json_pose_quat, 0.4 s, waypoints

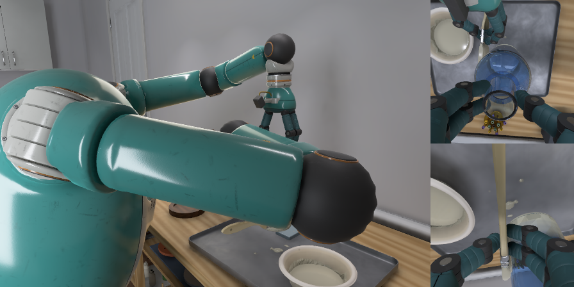R 423 -28 129, 42 24 -87, -34 94 9, 1, tips 0 -8 145, 12 10 146, -12 10 146. L 470 43 279, 0 0 -100, -41 91 0, 26, tips 0 22 146, 12 -21 146, -12 -22 146. Base. Camera 160 -648 447, 21 96 -21, 98 -22 -3
{"right": {"position": [0.423, -0.028, 0.129], "rotation": [0.236, -0.157, 0.955, 0.088], "gripper": 0.001, "thumb": [0.000, -0.008, 0.145], "index": [0.012, 0.010, 0.146], "middle": [-0.012, 0.010, 0.146]}, "left": {"position": [0.470, 0.043, 0.279], "rotation": [0.001, 0.211, -0.977, 0.000], "gripper": 0.026, "thumb": [0.000, 0.022, 0.146], "index": [0.012, -0.021, 0.146], "middle": [-0.012, -0.022, 0.146]}, "base": [0.000, 0.000, 0.000]}

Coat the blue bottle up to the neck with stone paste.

{"right": {"position": [0.410, 0.004, 0.130], "rotation": [0.286, -0.166, 0.941, 0.073], "gripper": 0.000, "thumb": [0.000, 0.019, 0.128], "index": [0.012, -0.015, 0.131], "middle": [-0.012, -0.013, 0.134]}, "left": {"position": [0.470, 0.044, 0.281], "rotation": [0.001, 0.308, -0.951, -0.001], "gripper": 0.011, "thumb": [0.000, -0.009, 0.131], "index": [0.012, 0.004, 0.135], "middle": [-0.012, 0.003, 0.136]}}
